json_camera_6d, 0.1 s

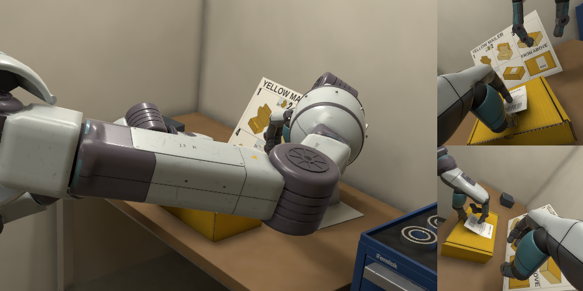R 147 34 1724, -12 87 48, -40 -49 78, 49, tips 22 23 153, 30 93 155, 6 93 154. L -34 88 1794, 17 83 53, -63 50 -59, 15, tips 21 -31 152, 23 -79 155, 9 -54 90. Base. Camera 873, 7 -92 -38
{"right": {"position": [0.147, 0.034, 1.724], "rotation": [-0.910, 0.094, -0.404, -0.395, -0.490, 0.777], "gripper": 0.049, "thumb": [0.022, 0.023, 0.153], "index": [0.030, 0.093, 0.155], "middle": [0.006, 0.093, 0.154]}, "left": {"position": [-0.034, 0.088, 1.794], "rotation": [0.760, 0.228, -0.609, -0.627, 0.504, -0.594], "gripper": 0.015, "thumb": [0.021, -0.031, 0.152], "index": [0.023, -0.079, 0.155], "middle": [0.009, -0.054, 0.090]}, "base": [0.000, 0.000, 0.000]}

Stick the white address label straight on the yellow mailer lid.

{"right": {"position": [0.147, 0.034, 1.724], "rotation": [-0.910, 0.093, -0.404, -0.395, -0.490, 0.777], "gripper": 0.049, "thumb": [0.022, 0.023, 0.153], "index": [0.030, 0.093, 0.155], "middle": [0.006, 0.093, 0.154]}, "left": {"position": [-0.033, 0.091, 1.795], "rotation": [0.766, 0.254, -0.591, -0.642, 0.359, -0.678], "gripper": 0.015, "thumb": [0.022, -0.031, 0.153], "index": [0.023, -0.079, 0.154], "middle": [0.009, -0.054, 0.092]}, "base": [0.000, 0.000, 0.000]}
